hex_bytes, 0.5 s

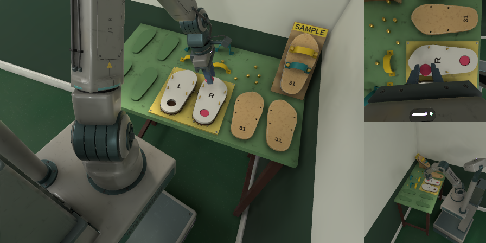R 125 623 640, 35 93 -8, -26 1 -96, 29. Base. Camera 700, 3 82 58, 100 -3 0

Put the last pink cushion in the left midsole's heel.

3F9C766D67AC7FC8CFCFE800800800
